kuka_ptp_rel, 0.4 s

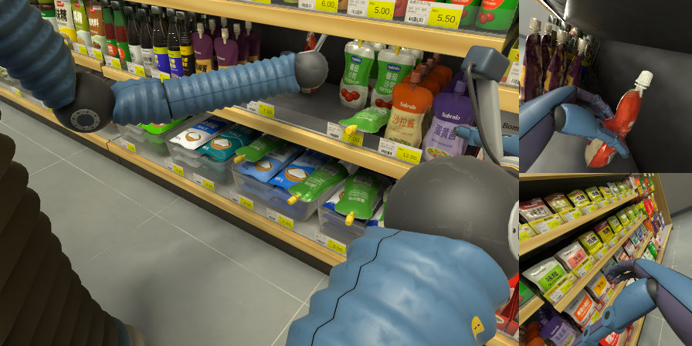R joints 30 24 -35 106 3 -32 110, 797 -17 657, 45 86 -26, 89 -46 0, 116, tips 15 -27 139, 23 111 142, 6 111 142, -11 111 137. L joints 25 16 8 77 121 80 -23, 737 711 493, 59 71 -39, 76 -64 -3, 46, tips 14 1 143, 23 -57 142, 6 -62 142, -11 -56 138. Torso joints 209. Camera 468 -317 866, 10 81 -58, 99 -13 -2

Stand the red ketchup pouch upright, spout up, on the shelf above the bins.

L: PTP_REL {A1 -6.57, A2 0.74, A3 -1.41, A4 8.47, A5 3.66, A6 -6.86, A7 -4.07}
L: GRIP(30.6)
